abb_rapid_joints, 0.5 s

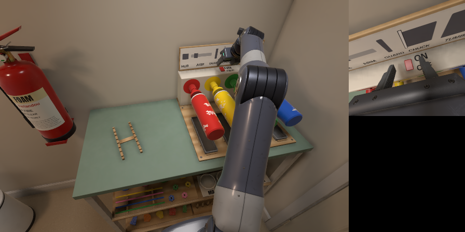R joints 27 52 34 22 57 -33, 747 -279 241, 67 0 -74, 0 -100 1, 59. Torso joints 407. Base. Head -12 44. Camera 22 135 637, 70 -15 -70, -21 -98 0
MoveAbsJ [27.4,51.6,34.1,21.5,57.2,-33.4], vmax, fine, tool0;
g_MoveTo 59.0;
Set_torso [407.1];
Set_base [0.0,0.0,0.0];
Set_head [-12.1,44.0];

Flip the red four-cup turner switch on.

MoveAbsJ [26.7,56.0,28.1,20.6,58.6,-31.8], vmax, fine, tool0;
g_MoveTo 1.0;
Set_base [0.2,0.0,0.0];
